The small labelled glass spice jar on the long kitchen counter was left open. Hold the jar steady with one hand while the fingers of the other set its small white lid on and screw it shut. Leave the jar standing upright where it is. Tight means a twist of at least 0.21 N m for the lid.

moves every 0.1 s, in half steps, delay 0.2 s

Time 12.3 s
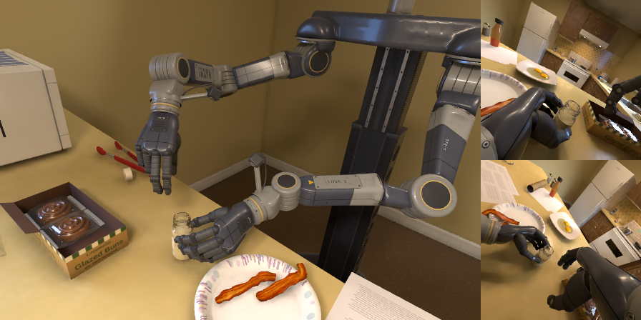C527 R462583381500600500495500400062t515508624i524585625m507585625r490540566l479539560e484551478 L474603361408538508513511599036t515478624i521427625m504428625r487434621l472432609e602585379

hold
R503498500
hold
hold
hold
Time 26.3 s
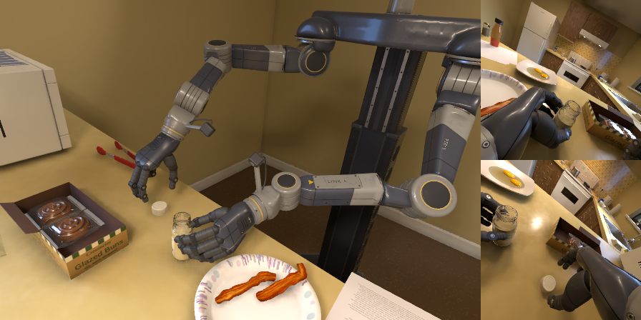C527 R451601396500600500427500431062t515509624i524586626m507585626r490541566l479539559e480534492 L474603361408538508513511599036t515478624i521427625m505428625r487434621l472432609e602585379

R504532502500486500500t500505500i500496500m500495500
R506536501500484500500i500496500m500495500
R504532502500484500500t500504500i500496500m500495500
R503526500500484500500t500503500i500495500e502514499
R503518500500488500500t500506499i500497499m500497499r500500499
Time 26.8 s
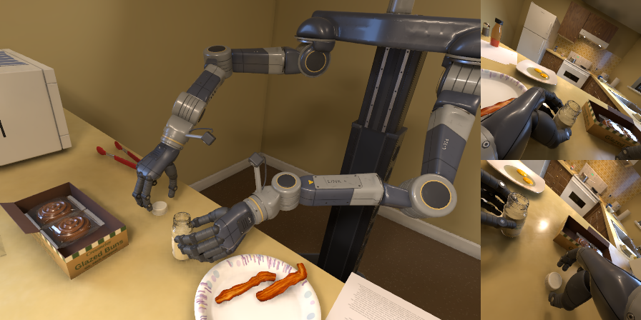C527 R451610397500600500437500423051t515514624i524581626m507579626r490540566l479539559e481540494 L474603361408538508513511599036t515478624i521427625m505428625r487434621l472432609e602585379

R503510500500494500500t500501500i500498500m500499500r500499500
hold
R503500500m500501500
Rt500504500i500496500m500495500
Rt500505500i500494500r500501500
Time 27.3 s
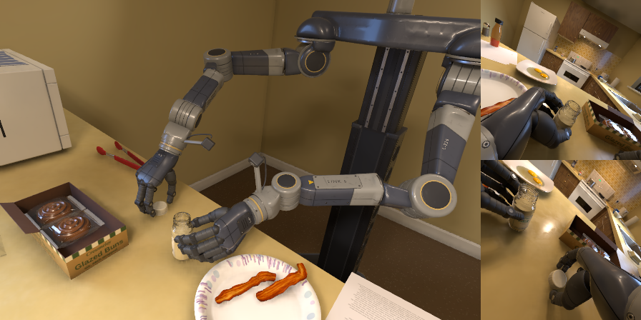C527 R451613397500600500441500419046t515516624i524577626m507577625r490540566l479539559e481541494 L474603361408538508513511599036t515478624i521427625m505428625r487434621l472432609e602585379

Rt500505500i500494500m500495500
Rt500504500i500494500m500495500
Rt500504500
Rt501506499i500496499m500497499
Rt502518496i499492498m499493497r500500497l500500498
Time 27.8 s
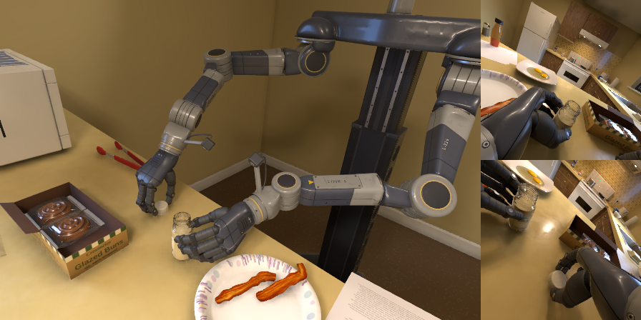C527 R451613397500600500441500419035t515520625i524570626m507570626r490540566l479540559e481541494 L474603361408538508513511599036t515478624i521427625m504428625r487434621l472432609e602585379

Rt502526492i498488496m499489495
Rt502522494i498489497m499490496r500500497l501500497
Ri499488497m500489497r500500497
Rr500500497l501501498 Lt502471491i499520495r501503499
Rt501520495i499489497m500490497r500500497l500500498
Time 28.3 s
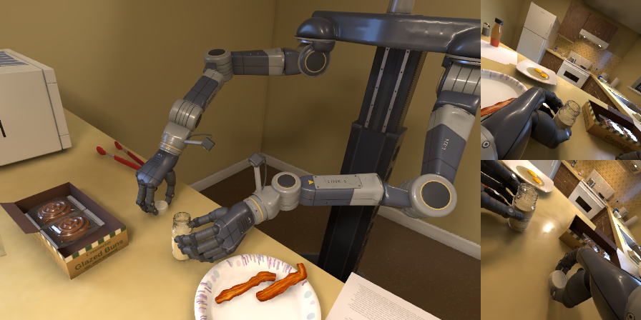C527 R451613397500600500441500419032t515523624i524569625m506570625r490540562l479540556e481541494 L474603361408538508513511599036t515478624i521427625m505428625r487434621l472432609e602585379

Rt501518496i498490498r500500497l500500498
Rt501517496i498491498m500491497l500500498
Rt501516496m500492497r500501497l500501498
R503496500500498500500t501515497i499492498m500492498l500501498
R504482499500492500500m500493498
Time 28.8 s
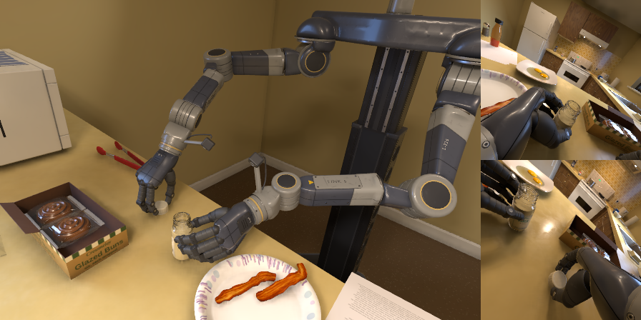C527 R451613397500600500441500419032t515522624i524569625m506570625r490540558l479540553e481541494 L474603361408538508513511599036t515478624i521427625m505428625r488434621l472432609e602585379

R504464499498484501500r499501499l500501499
R507442495498474501500t501515497
R509426489500468500500t501514497r500502499e498476501
R517420479500466500500i499493499e497472485
R523420467500466500500
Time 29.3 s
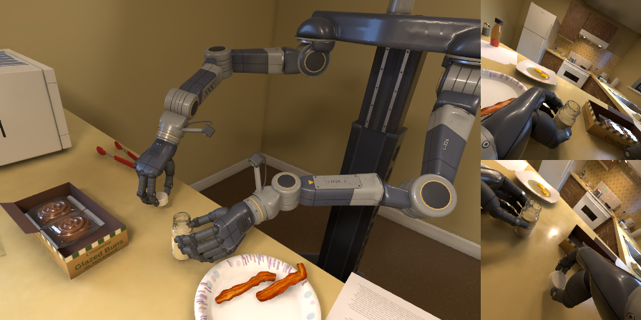C527 R452601396500600500457500410032t515522624i524569625m507570625r490542556l478542551e480538495 L474603361408538508513511599036t515478624i521427625m505428625r488434621l472432609e602585379

R530426455500466500500
R535438446500466500500
R541454437500466500500t501513497m499494498 L503498500
R546468429500466500500e508494421
R548482425500466500500i499494498
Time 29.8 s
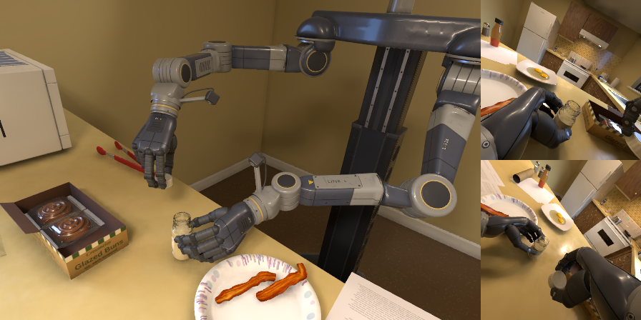C527 R461583380500600500492500400032t515522624i524569626m506570625r490543556l478542551e481534484 L474603361408538508513511599036t515478624i521427625m505428625r488434621l472432609e602585379

R549494427500466500500i499493498m500494498
R544504437500468500500
R533508450498474501500t502516497i499492498m500493498
R523508467498482501500t502517496m500492497
R516506481500488500500
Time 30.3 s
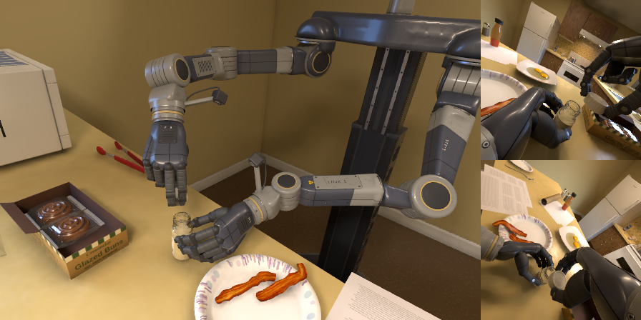C527 R471583364500600500519500402032t515522624i524569625m506570625r490543556l478542551e486536463 L474603361408538508513511599036t515478624i521427625m505428625r488434621l472432609e602585379

R509502491500494500500
hold
hold
hold
hold
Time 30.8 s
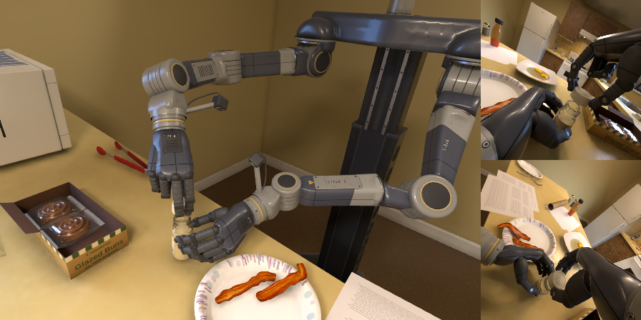C527 R473584361500600500525500403032t515522624i524569625m506569625r490543556l478542551e488537459 L474603361408538508513511599036t515478624i521427625m505428625r488434621l472432609e602585379

hold
R501498502
hold
hold
hold
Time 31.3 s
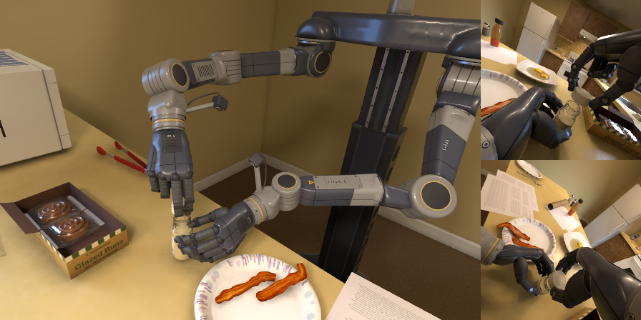C527 R473584361500600500524500403032t515522624i524569625m506569625r490543556l478542551e488537459 L474603361408538508513511599036t515478624i521427625m505428625r488434621l472432609e602585379

R502510503
R502522503
R503522500
R503514500e503502491
R503512500
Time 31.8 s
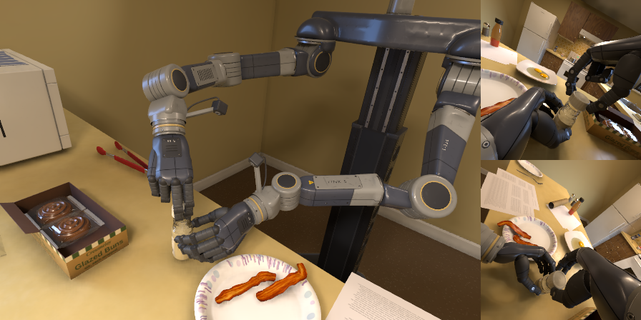C527 R472587361500600500524500403032t515522624i524569625m506569625r490543556l478542551e488539459 L474603361408538508513511599036t515478624i521427625m505428625r488434621l472432609e602585379

R502512503
R504512502
R503510500500504500500
R503506500500522500500
R502500503500544500500
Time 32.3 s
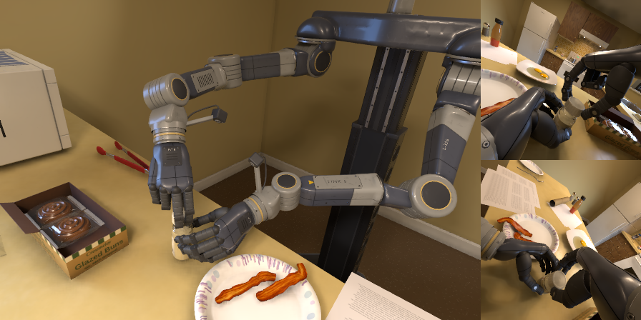C527 R473591361500600500523500403032t515522624i524569625m506570625r490543556l478542551e488540459 L474603361408538508513511599036t515478624i521427625m505428625r488434621l472432609e602585379

R502500503501560502500e487470524
R502500503501568502500t501517496i499491498m500492498
R502500503500570500500
R502500503500572500500
R503500500500574500500t502517496e511494473
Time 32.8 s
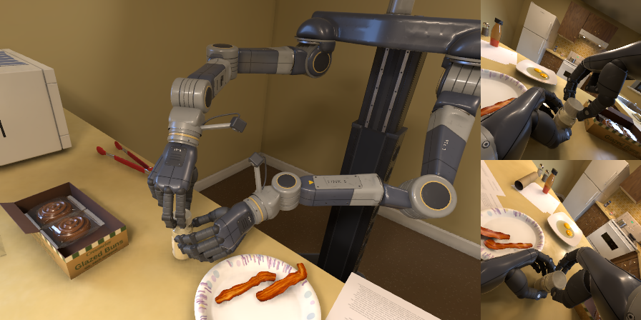C527 R472591361500600500469500405032t514522624i524569625m507570625r490543556l478542551e485531465 L474603362408538508513511599036t515478624i521427625m505428625r488434621l472432609e602585379

R504500502500580500500
R502502503500590500500t503516496 Li499519495r500502500
R504500502500596500500
R503500500502598499500
R504500502502586499500
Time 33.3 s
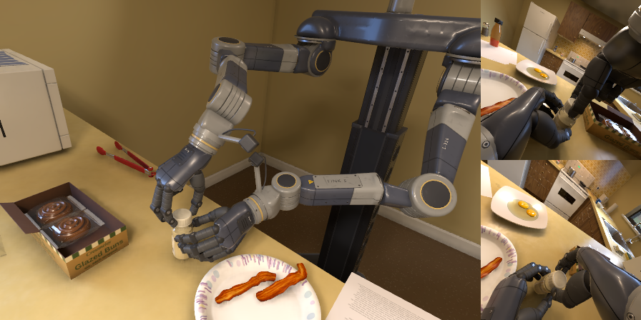C527 R472591362500600499411500455032t514523624i524569625m507570625r490543556l478542551e491529453 L474603362408538508513511599036t515479624i521427625m505428625r488434621l472432609e602585379

R505500504501568502500
R505500504501542502500
R503500505502518499500
R502500503
hold
